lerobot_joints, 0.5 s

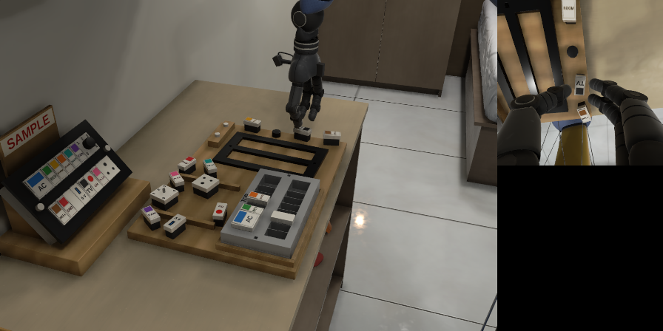R joints 138 45 -134 117 -70 25 -96, 671 -320 90, 0 -1 -100, -35 -94 1, 30, tips 0 -27 176, 15 25 178, -15 26 178. Torso joints 466. Base. Camera 587 876 697, 16 -83 -54, -98 -18 -1
{"j1.pos": 138.0, "j2.pos": 44.6, "j3.pos": -134.3, "j4.pos": 117.0, "j5.pos": -69.6, "j6.pos": 25.2, "j7.pos": -95.6, "grip.pos": 19, "thumb_x.pos": 0.0, "thumb_y.pos": -26.8, "thumb_z.pos": 176.4, "index_x.pos": 15.2, "index_y.pos": 25.2, "index_z.pos": 178.1, "middle_x.pos": -15.2, "middle_y.pos": 25.5, "middle_z.pos": 177.9, "t1.pos": 466.0, "forward.pos": 0.0, "left.pos": 0.0, "turn_left.pos": 0.0}

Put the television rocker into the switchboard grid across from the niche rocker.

{"j1.pos": 134.9, "j2.pos": 45.6, "j3.pos": -133.0, "j4.pos": 117.7, "j5.pos": -69.5, "j6.pos": 22.4, "j7.pos": -94.4, "grip.pos": 13, "thumb_x.pos": 0.0, "thumb_y.pos": -21.1, "thumb_z.pos": 176.4, "index_x.pos": 15.2, "index_y.pos": 20.2, "index_z.pos": 178.0, "middle_x.pos": -15.2, "middle_y.pos": 20.0, "middle_z.pos": 177.9, "t1.pos": 464.9, "forward.pos": 0.0, "left.pos": 0.0, "turn_left.pos": 0.0}
